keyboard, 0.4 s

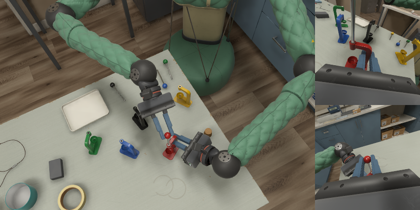R -33 820 313, 33 39 -86, -93 0 -36, 20. L -10 947 341, -77 34 54, 58 0 81, 12. Camera 1010, -7 89 45, 100 8 0

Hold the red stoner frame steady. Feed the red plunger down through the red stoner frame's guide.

R> f16 w1 x20 L> x12
